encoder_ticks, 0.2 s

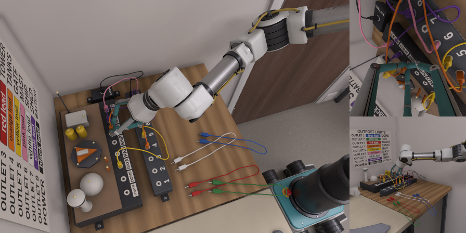R joints 47 39 -55 79 26 -65 -68, 783 -373 73, 57 -20 -79, -16 92 -35, 3, tips 0 -11 198, 1 0 196, -11 5 198. Torso joints 422. Base. Camera 756 39 802, -20 -47 -86, -95 32 5
2584,2487,1419,2944,2346,1312,1279,3,0,-11,198,1,0,196,-11,5,198,422,0,0,2048

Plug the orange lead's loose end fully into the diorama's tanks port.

2585,2483,1417,2931,2348,1319,1274,0,-1,0,194,-5,-4,194,4,-7,192,422,0,0,2048
